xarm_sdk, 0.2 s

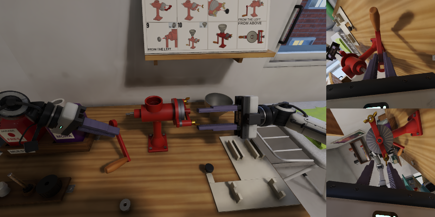R 469 -158 185, 2 100 0, -50 1 -87, 42. L 510 129 112, 20 -74 -64, 29 67 -68, 17. Base. Head -6 38. Camera 156 -9 479, 79 -8 -61, -10 -100 0
right.set_servo_cartesian([469.0, -158.2, 185.1, -90.1, 30.1, -1.2])
right.set_gripper_position(278)
left.set_servo_cartesian([510.1, 128.7, 111.7, -133.5, 20.5, 176.6])
left.set_gripper_position(115)
base.move(0.0, 0.0, 0.0)
head.move(-5.7, 37.8)

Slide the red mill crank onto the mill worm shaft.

right.set_servo_cartesian([476.7, -158.5, 202.8, -89.9, 30.1, -0.9])
right.set_gripper_position(277)
left.set_servo_cartesian([514.5, 126.0, 115.0, -133.8, 26.9, 170.3])
left.set_gripper_position(0)
head.move(-5.7, 37.9)
